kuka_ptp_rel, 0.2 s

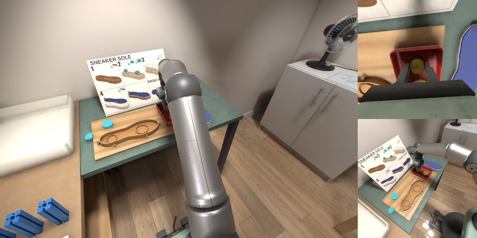R joints 10 44 -6 65 4 71 -15, 668 -145 45, 0 0 -100, 0 -100 0, 39. Torso joints 353. Camera 8 113 572, 67 -33 -66, -44 -90 0

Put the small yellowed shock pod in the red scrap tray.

PTP_REL {A1 0.02, A2 0.48, A3 0.05, A4 0.63, A5 0.03, A6 -1.06, A7 -0.04}
GRIP(50.5)
